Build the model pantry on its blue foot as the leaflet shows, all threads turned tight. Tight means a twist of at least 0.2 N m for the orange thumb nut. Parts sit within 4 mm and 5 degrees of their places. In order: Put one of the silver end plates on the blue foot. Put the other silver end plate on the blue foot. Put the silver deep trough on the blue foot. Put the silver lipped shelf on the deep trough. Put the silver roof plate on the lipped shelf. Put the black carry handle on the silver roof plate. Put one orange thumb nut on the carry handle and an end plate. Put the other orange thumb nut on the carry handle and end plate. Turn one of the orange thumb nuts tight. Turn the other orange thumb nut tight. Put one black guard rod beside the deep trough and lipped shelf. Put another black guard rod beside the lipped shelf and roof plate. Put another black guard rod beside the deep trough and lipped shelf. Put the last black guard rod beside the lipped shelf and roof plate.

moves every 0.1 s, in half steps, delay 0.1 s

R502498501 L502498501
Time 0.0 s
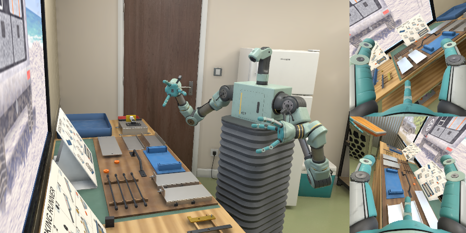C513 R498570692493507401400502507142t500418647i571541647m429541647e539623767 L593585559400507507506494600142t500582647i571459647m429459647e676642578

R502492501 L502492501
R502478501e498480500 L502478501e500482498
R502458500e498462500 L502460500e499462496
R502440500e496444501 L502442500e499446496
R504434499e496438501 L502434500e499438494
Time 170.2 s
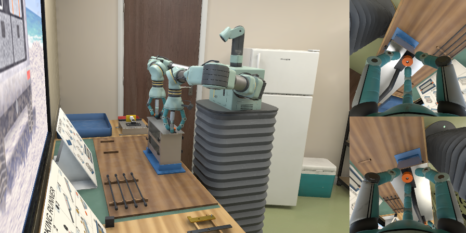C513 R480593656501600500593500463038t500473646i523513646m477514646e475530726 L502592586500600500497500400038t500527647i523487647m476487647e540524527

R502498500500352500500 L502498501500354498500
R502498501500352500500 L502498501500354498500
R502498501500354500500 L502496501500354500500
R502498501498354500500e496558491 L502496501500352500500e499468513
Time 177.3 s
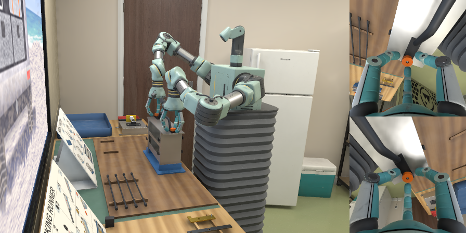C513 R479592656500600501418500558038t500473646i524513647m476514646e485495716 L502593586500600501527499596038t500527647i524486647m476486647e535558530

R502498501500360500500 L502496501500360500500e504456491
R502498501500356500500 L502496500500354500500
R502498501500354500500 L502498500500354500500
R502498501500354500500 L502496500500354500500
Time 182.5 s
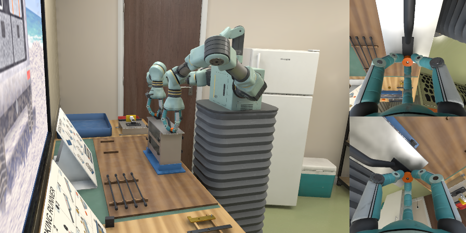C513 R479593656500600501457500590019t500482646i515509646m485510646e474554723 L502593587500600500570500571020t500517647i515490647m484491646e541502536

R502496500500644502500e499456513 L502498500500642500500
R502498500500646502500 L502496500500646502500t500492497i493508496m509506496
R502496500500646502500 L502496500500648502500t500491496i492508495m510506495
R502496500500646500500 L502498501500648502500i490509494m512507494
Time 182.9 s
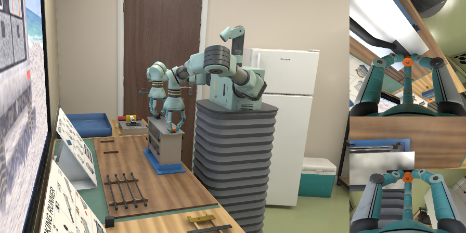C513 R479593656500600501533499594019t500483646i515509646m485510646e474546725 L502593587500600500600500502019t500517647i515490646m484491646e540510532

R502496500498648500500 L502498501500648500500
R502496501498648500500 L502496501498648500500e490558486
R502496501500648502500m509492495 L502496501498648500500i491508495
R502496501500648500500 L502498501500646502500
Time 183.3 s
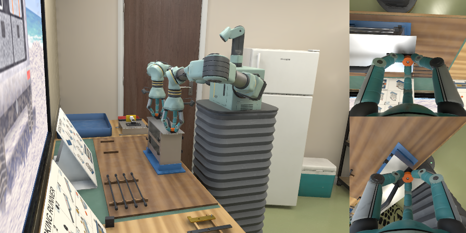C513 R480593656500600500591500541019t500483646i515509646m485510646e474538726 L502593587500600500570500428019t500517647i514491646m484491646e540518529

R502496500500648500500 L502498500500646502500
R502496500500648500500e505458497 L502498500500646502500
R502496500500646500500 L502496501500648500500
R502496501500646500500 L502496501500648500500
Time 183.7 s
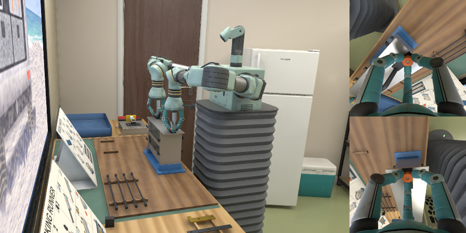C513 R480593656500600500593500462019t500482646i515509646m485509646e475529726 L502593586500600500497500400019t500517647i515491646m484491646e539526527

R500496502500646500500 L502496501500648500500
R502496501500648500500 L502498501500648502500
R502496501500648500500 L502496501500648502500
R502496501500648500500 L502496501500648502500
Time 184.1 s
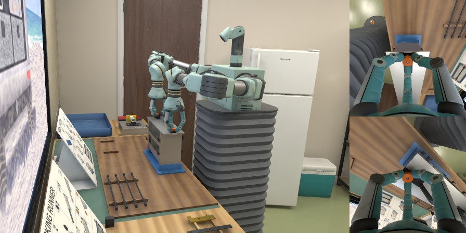C513 R479593656500600500537500407019t500482646i515508646m485509646e476522726 L502593587500600501425500434019t500517647i515491647m484491646e539534526

R502496501500648500500 L502496501498648500500e490556502
R502496501500648500500 L502496501498648500500
R502496501500648500500 L502496501498646500500
R502496501500646500500 L502496501500646500500
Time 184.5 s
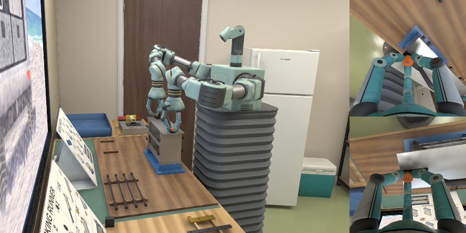C513 R479593656500600500458500409019t500482646i515508646m485509646e479513724 L502593587500600500400500509019t500517647i515491647m484491646e537542526

R502496501500646500500 L504496501500646502500i491509495m510506495
R502496501500648500500 L504496501500648502500
R502496501500648500500e518452473 L504496501500648502500
R502496501500648500500e511468479 L502496501500648500500e492540510
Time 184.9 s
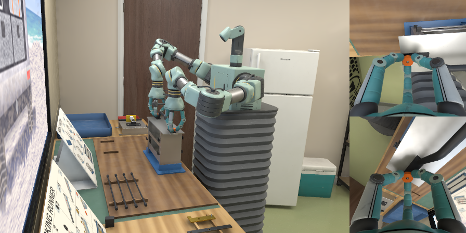C513 R479593656500600500405500468019t500482646i515508646m485509646e481505721 L502593586499600500437499578019t500517647i515491647m485491646e537549527

R502496501500648500500e510474481 L502496501500648500500
R502496501500648500500 L502496501500648500500
R502496501500624500500 L502496501500622500500
R504496499500580502500 L502496501498580500500
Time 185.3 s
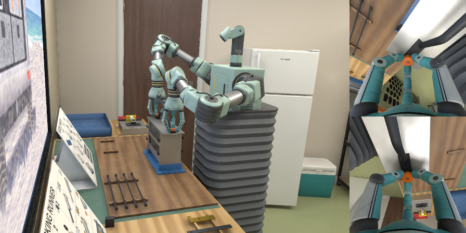C513 R479593657501600500411501546019t500482646i515508646m485509646e484499718 L502593587500600501513499599019t500517647i515491647m485491646e536556529

Lt500490495
Lt500492497i494507496m506505497
R502496501
hold
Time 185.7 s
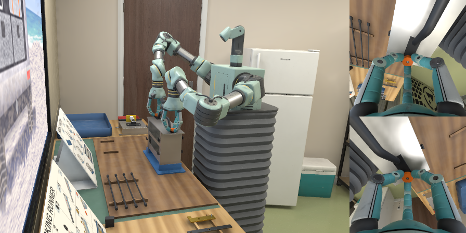C513 R479593656500600500426500567019t500482646i515508646m485509646e485495715 L502593586500600500537500593019t500517647i515491647m484491647e535558530

Rt500506498i493496497m507495497 Lt500494497i495505497m505504497
Rt500502499i498499499m502498499 Lt500498499i498502499m502501499
Rt500499500i501500500m499500500 Lt500501500i501500500m499500500
Rt500498500i502501500m498501500 Lt500502500i502499500m498499500
Rt500497500i503502500m497502500 Lt500503500i503499500m497498500
Rt500496500i503502500m497502500 Lt500504500i504498500m496498500
Rt500494500i506504500m494503500 Lt500508500i507496500m494497500
Rt500495500m495503500 Li505497500
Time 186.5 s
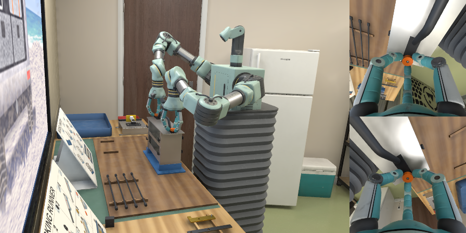C513 R479593656500600500426500567027t500479646i518510646m481511647e486495715 L502593587500600500537500593027t500521647i518490647m481489647e535558530

Rt500496500
Ri502501500
hold
hold
R502498501500492500500 L502498501500492500500
